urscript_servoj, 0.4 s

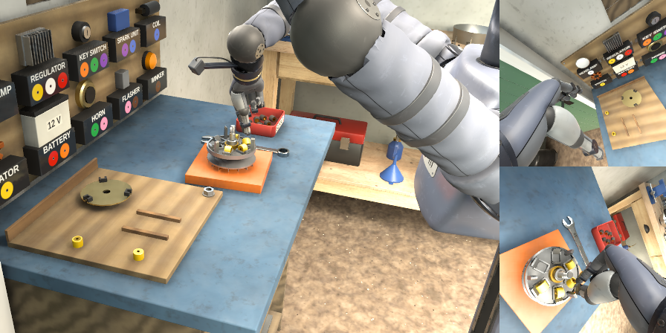R joints 119 28 -118 101 100 -99 130, 491 -180 108, -24 9 -97, 33 -93 -17, 0, tips 15 38 124, 17 51 125, 6 43 73, -10 40 65, -21 39 58. L joints 125 20 -75 65 -100 104 -132, 580 119 443, 0 0 -100, -100 -9 0, 96, tips 15 12 123, 21 -106 124, 4 -106 125, -13 -107 122, -28 -104 102. Torso joints 604. Base. Camera 331 877 570, 12 -88 -46, -98 -17 6
servoj([2.0755, 0.4841, -2.0671, 1.7575, 1.7494, -1.7263, 2.2634]) # right
rq_move(255) # right
set_thumb([0.015, 0.038, 0.124]) # right
set_index([0.017, 0.051, 0.125]) # right
set_middle([0.006, 0.043, 0.073]) # right
set_ring([-0.010, 0.040, 0.065]) # right
set_little([-0.021, 0.039, 0.058]) # right
servoj([2.1843, 0.3567, -1.3171, 1.1420, -1.7371, 1.8166, -2.3094]) # left
rq_move(0) # left
set_thumb([0.015, 0.012, 0.123]) # left
set_index([0.021, -0.106, 0.124]) # left
set_middle([0.004, -0.106, 0.125]) # left
set_ring([-0.013, -0.107, 0.122]) # left
set_little([-0.028, -0.104, 0.102]) # left
set_torso([0.604])
set_base([0.000, 0.000, 0.0000])

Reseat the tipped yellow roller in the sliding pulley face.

servoj([2.1555, 0.5926, -2.0591, 2.0075, 1.5194, -1.5999, 2.0433]) # right
rq_move(206) # right
set_thumb([0.015, 0.024, 0.125]) # right
set_index([0.015, 0.070, 0.126]) # right
set_middle([0.006, 0.043, 0.074]) # right
set_ring([-0.010, 0.040, 0.066]) # right
set_little([-0.021, 0.040, 0.059]) # right
servoj([2.1841, 0.3561, -1.3173, 1.1428, -1.7373, 1.8165, -2.3083]) # left
set_base([0.000, 0.000, -0.0002])
